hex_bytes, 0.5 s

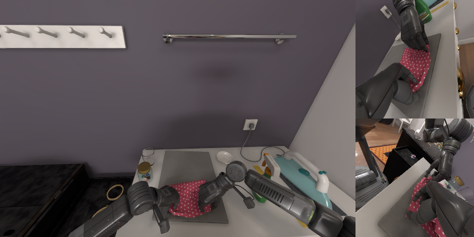R 128 582 288, -1 100 0, -98 -1 -20, 17, tips 15 22 125, 15 66 125, 6 44 74, -10 41 66, -22 39 59. L -28 582 285, 1 100 1, -75 2 -67, 12, tips 15 -27 124, 15 -65 126, 7 -43 74, -10 -40 66, -21 -39 60. Base. Camera 821, 0 44 90, 100 0 0

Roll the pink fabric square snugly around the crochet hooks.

7FB84E7FE7F87F4800F9280080080081379C80280080080080080080080080080080A8038018197FD801FE28027CA80180E8577F7800800800800800800800800800800800800
